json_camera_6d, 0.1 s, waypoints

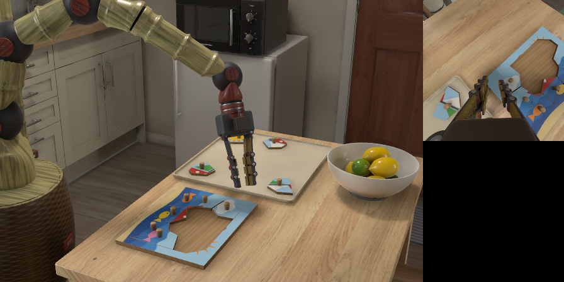R 86 102 1486, 16 99 -2, -92 14 -36, 26. Base. Camera 743, 0 -92 -38
{"arm": {"position": [0.086, 0.102, 1.486], "rotation": [0.349, -0.078, -0.934, -0.924, 0.136, -0.357], "gripper": 0.026}, "base": [0.000, 0.000, 0.000]}

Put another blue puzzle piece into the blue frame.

{"arm": {"position": [0.125, 0.089, 1.519], "rotation": [0.641, -0.154, -0.752, -0.707, 0.262, -0.657], "gripper": 0.026}, "base": [0.000, 0.000, 0.000]}
